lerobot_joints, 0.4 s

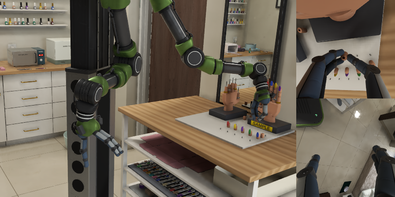R joints 86 -36 125 -10 -90 -86, 142 -371 102, 50 0 -87, 87 0 50, 126, tips 0 -75 146, 12 74 147, -12 74 147. L joints 29 25 60 33 -77 102, 581 446 79, -8 7 -99, 72 -69 -11, 5, tips 0 11 145, 12 -12 147, -12 -10 147. Torso joints 776. Base. Camera 708 -1375 637, -36 89 -27, 92 38 4
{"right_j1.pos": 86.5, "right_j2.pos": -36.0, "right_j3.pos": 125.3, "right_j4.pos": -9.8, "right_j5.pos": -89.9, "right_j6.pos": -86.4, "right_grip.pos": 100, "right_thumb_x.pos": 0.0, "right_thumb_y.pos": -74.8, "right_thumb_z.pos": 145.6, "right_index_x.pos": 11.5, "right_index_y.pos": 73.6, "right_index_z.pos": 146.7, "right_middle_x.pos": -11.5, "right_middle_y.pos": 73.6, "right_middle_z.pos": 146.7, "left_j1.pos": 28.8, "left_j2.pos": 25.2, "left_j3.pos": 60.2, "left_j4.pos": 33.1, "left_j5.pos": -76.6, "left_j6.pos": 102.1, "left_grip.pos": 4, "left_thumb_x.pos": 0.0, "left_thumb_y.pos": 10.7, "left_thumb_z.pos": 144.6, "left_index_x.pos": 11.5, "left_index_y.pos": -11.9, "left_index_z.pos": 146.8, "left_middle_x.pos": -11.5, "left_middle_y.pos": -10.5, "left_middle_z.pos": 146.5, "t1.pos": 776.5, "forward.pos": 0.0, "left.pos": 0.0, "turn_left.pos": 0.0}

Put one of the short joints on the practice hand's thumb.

{"right_j1.pos": 86.4, "right_j2.pos": -36.0, "right_j3.pos": 125.3, "right_j4.pos": -9.8, "right_j5.pos": -89.9, "right_j6.pos": -86.2, "right_grip.pos": 100, "right_thumb_x.pos": 0.0, "right_thumb_y.pos": -74.8, "right_thumb_z.pos": 145.6, "right_index_x.pos": 11.5, "right_index_y.pos": 73.6, "right_index_z.pos": 146.7, "right_middle_x.pos": -11.5, "right_middle_y.pos": 73.6, "right_middle_z.pos": 146.7, "left_j1.pos": 34.5, "left_j2.pos": 19.7, "left_j3.pos": 84.2, "left_j4.pos": 32.3, "left_j5.pos": -95.5, "left_j6.pos": 107.3, "left_grip.pos": 0, "left_thumb_x.pos": 0.0, "left_thumb_y.pos": -4.4, "left_thumb_z.pos": 137.6, "left_index_x.pos": 11.5, "left_index_y.pos": 2.1, "left_index_z.pos": 140.8, "left_middle_x.pos": -11.5, "left_middle_y.pos": 2.6, "left_middle_z.pos": 140.5, "t1.pos": 776.5, "forward.pos": 0.0, "left.pos": 0.0, "turn_left.pos": 0.0}
